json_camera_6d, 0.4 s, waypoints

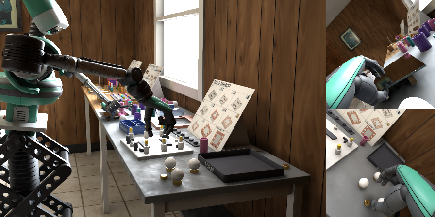R -15 80 1210, 0 98 19, 90 -9 44, 43, tips 15 18 124, 24 76 126, 6 76 125, -10 40 66, -21 39 60. L -305 34 2076, -17 64 75, 23 77 -60, 33, tips 15 -22 125, 24 -70 125, 6 -70 125, -10 -40 66, -21 -39 60. Base. Camera 1222, -1 -98 -19
{"right": {"position": [-0.015, 0.080, 1.210], "rotation": [-0.444, -0.169, 0.880, 0.896, -0.088, 0.435], "gripper": 0.043, "thumb": [0.015, 0.018, 0.124], "index": [0.024, 0.076, 0.126], "middle": [0.006, 0.076, 0.125], "ring": [-0.010, 0.040, 0.066], "little": [-0.021, 0.039, 0.060]}, "left": {"position": [-0.305, 0.034, 2.076], "rotation": [0.957, -0.070, 0.281, 0.232, 0.765, -0.600], "gripper": 0.033, "thumb": [0.015, -0.022, 0.125], "index": [0.024, -0.070, 0.125], "middle": [0.006, -0.070, 0.125], "ring": [-0.010, -0.040, 0.066], "little": [-0.021, -0.039, 0.060]}, "base": [0.000, 0.000, 0.000]}

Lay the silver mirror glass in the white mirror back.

{"right": {"position": [-0.015, 0.080, 1.210], "rotation": [-0.444, -0.170, 0.880, 0.896, -0.088, 0.435], "gripper": 0.043, "thumb": [0.015, 0.017, 0.125], "index": [0.024, 0.076, 0.126], "middle": [0.006, 0.076, 0.126], "ring": [-0.010, 0.040, 0.065], "little": [-0.021, 0.039, 0.060]}, "left": {"position": [-0.305, 0.014, 2.071], "rotation": [0.958, -0.068, 0.280, 0.208, 0.835, -0.509], "gripper": 0.032, "thumb": [0.015, -0.023, 0.124], "index": [0.024, -0.070, 0.125], "middle": [0.006, -0.070, 0.126], "ring": [-0.010, -0.040, 0.065], "little": [-0.022, -0.039, 0.060]}, "base": [0.000, 0.000, 0.000]}
